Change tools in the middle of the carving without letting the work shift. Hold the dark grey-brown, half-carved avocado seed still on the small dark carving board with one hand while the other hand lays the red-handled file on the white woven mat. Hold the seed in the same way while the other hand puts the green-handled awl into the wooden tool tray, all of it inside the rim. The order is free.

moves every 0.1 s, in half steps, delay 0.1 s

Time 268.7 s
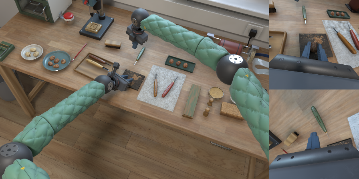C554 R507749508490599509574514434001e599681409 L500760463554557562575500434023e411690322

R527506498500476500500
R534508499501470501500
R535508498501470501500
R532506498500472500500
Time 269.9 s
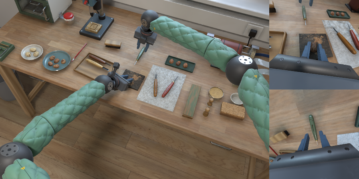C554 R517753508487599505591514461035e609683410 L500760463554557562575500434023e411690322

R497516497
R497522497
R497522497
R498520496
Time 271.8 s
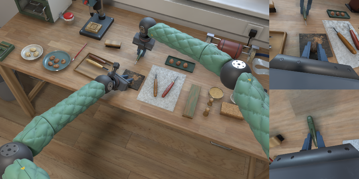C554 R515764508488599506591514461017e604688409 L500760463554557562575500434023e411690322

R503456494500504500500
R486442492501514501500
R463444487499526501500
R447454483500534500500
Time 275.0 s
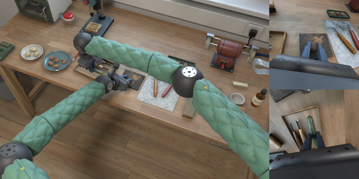C554 R452752470507599512452514414017e555680394 L500760462554557562575500434023e412690322

R506516500
R507522501
R507522501
R507520501
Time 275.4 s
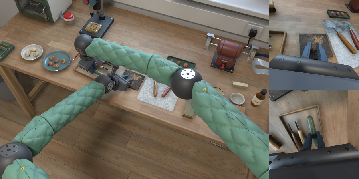C554 R453757471507599512452514414017e554683393 L500760462554557562575500434023e412690322

R507518498
R507516498
R507514498
R504510498
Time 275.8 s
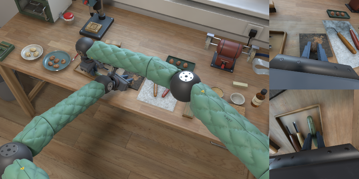C554 R453761472507599512452514414017e553685392 L500760462554557562575500434023e412690322

R504504496500502500516
R504500496
hold
hold
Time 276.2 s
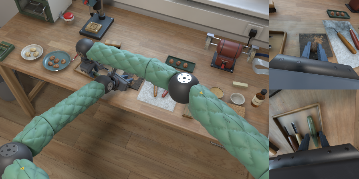C554 R453763472507599512451514414033e552686391 L500760462554557562575500434023e412690322

hold
hold
R506484494
R504472493 L503496497500500500530
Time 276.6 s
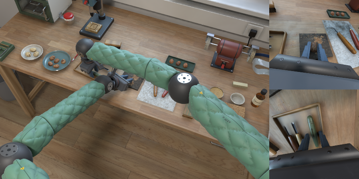C554 R453763472507599512451514414033e552686391 L500760462554557562575500434023e412690322

R503456491
R501448490
R500434492
R498426490500498500525 L503494497
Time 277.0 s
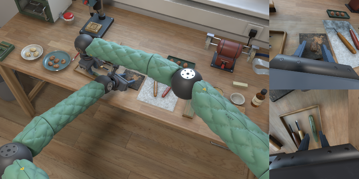C554 R453754471507599512451514414033e554682393 L500760462555557562575499434053e411690322

R500426492 L496482490
R503432491500500500540 L487470479501500501528
R504446493500502500540 L472458462
R503454494500500500540 L463454449500500500540
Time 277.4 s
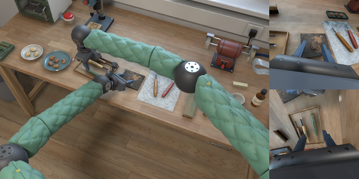C554 R452740470507599512451514414067e556675395 L497757460554557562575500434053e409688320

R501466496500500500535 L459456447500500500540e464492457
R503474497 L462466450500500500525
L472476462
L482486472
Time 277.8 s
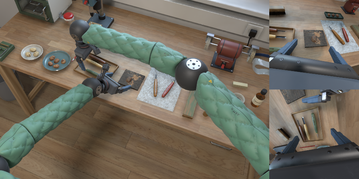C554 R452734469507599512451514414110e557671395 L487749449554556562575500434110e398681308

L494492486
R504496498
hold
hold
hold
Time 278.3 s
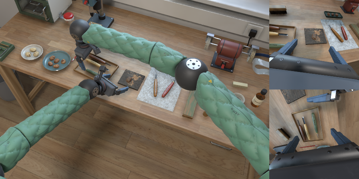C554 R452734469507599512451514414110e557671395 L486748447555557562575500434110e397681306

R504496496 L503496497
hold
hold
hold
hold
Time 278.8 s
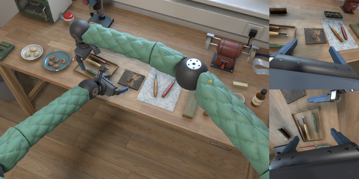C554 R452734469507599512451514414110e557671395 L486748447555557562575500434110e397681306

hold
hold
hold
hold
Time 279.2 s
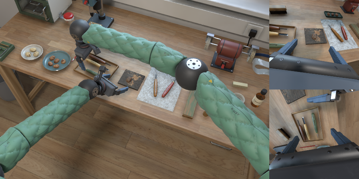C554 R452734469507599512451514414110e557671395 L486748447555557562575500434110e397681306

hold
hold
hold
hold
L504496498
done
